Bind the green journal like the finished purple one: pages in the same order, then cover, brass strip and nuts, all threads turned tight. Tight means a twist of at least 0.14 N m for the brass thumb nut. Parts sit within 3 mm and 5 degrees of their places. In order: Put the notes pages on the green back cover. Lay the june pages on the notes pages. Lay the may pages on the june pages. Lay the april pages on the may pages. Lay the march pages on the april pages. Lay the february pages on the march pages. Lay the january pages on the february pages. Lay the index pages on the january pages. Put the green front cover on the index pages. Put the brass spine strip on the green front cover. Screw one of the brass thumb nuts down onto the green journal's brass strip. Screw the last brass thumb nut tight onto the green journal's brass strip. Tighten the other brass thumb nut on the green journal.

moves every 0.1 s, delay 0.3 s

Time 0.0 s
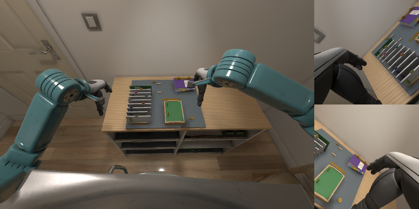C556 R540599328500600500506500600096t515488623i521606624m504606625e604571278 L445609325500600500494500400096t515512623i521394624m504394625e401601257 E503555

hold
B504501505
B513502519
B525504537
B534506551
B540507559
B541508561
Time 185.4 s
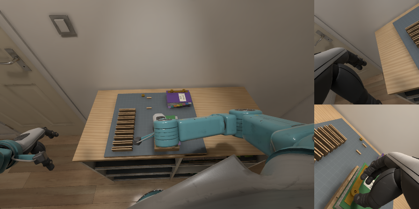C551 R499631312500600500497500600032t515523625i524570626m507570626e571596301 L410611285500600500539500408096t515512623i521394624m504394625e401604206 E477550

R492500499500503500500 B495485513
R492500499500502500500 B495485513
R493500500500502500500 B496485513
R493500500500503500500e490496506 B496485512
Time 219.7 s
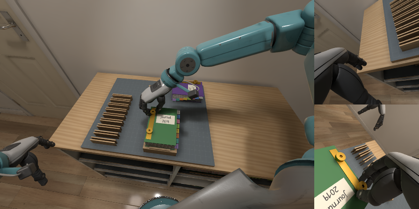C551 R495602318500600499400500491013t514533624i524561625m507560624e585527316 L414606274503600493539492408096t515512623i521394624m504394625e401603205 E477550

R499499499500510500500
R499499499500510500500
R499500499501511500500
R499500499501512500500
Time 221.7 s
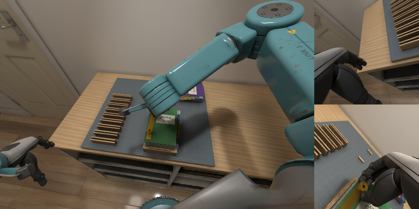C551 R495601318499600499515501599013t510534623i525560625m506562624e555533323 L414605274503600492539492408096t515512623i521394624m504394625e401603206 E477550

Rt501509497m500490496
hold
Rt498507498i499496499m500494498
R500499500500499500500t499502499i500499499m500498499
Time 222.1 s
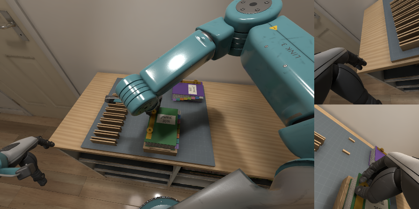C551 R495601318499600500541500591010t522536624i523559625m505562625e547530322 L414605274503600492539492408096t515512623i521394624m504394625e401603205 E477550

R500499500500498500500t500499500i500501500m500501500
R500499500500498500500i500501500m500502500
R500499500500497500500t500499500i500502500m500502500
R500498500500494500500t500498500i500502500m500503500
R500497500499488500500t500497500i500504500m500503500
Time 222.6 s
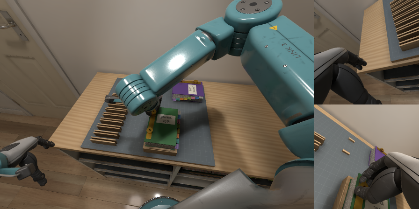C551 R495601318500600500540500592012t522535624i524561625m505563625e548530322 L414605274503600492539492408096t515512623i521394624m504394625e401603205 E477550

R500496501494471501500t500497500m500503500
R500496502490454501500t498496500i500502500m501500500e551491498
R500496502488446499500t496497500e555492495
R498497502488444497500t495497500i500501500e545497493
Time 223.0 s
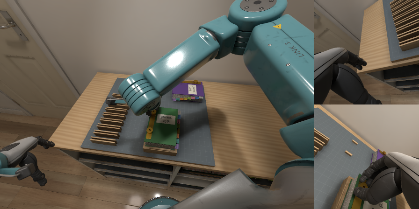C551 R495600318500600498525502597018t522532624i524564625m505567625e554528322 L415605274503600493539492408096t515512623i521394624m504394625e401603205 E477550

R497498502490445496500t496498500
R497498501492447495500t497499500
R497499500494449494500t498499500
R497499499496449494500e497500501
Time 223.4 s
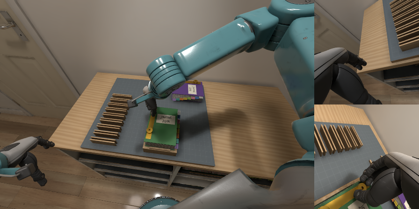C551 R495599318508598484459518590022t518529624i524565625m506566625e570526320 L414605274503600493539492408096t515512623i521394624m504394625e401603205 E477550

R498499498498447495500
R499499497500445496500
R500500497501444497500
R501501497500443499500e487509504
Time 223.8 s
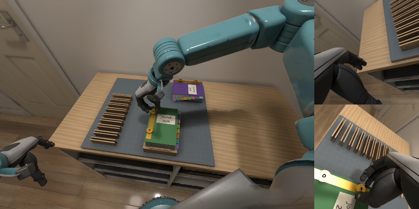C551 R495598318528595489411530535023t516528624i524566625m506566625e573527319 L414605274503600492539492408096t515512623i521394624m504394625e401603205 E477550

R502501497499442500500
R503500498499441502500
R504500499496441503500e487511503
R504501501494442503500e482510503
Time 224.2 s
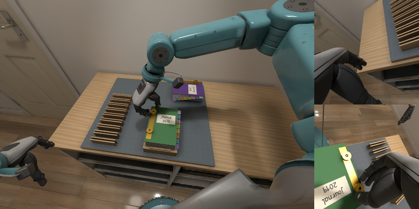C551 R495598317529594517420533450023t515528624i524566625m506566625e568531321 L415605274503600493539492408096t515512623i521394624m504394625e401603206 E477550

R502502502492443502500e476510503
R502502503491443500500
R501501503490443497500e464507501
R500502503490443495500
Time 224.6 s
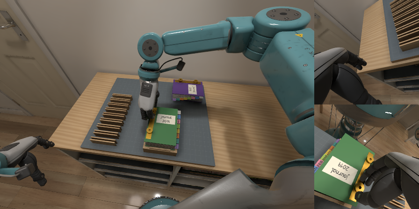C551 R495598317504597525485526404023t515528624i524566625m506566625e561536323 L415605274503600493539492408096t515512623i521394624m504394625e401603206 E477550

R499505502490443492500e456495495
R498507502492447491500e455484492
R499505501496467494500e471484493
R500502501499488498500
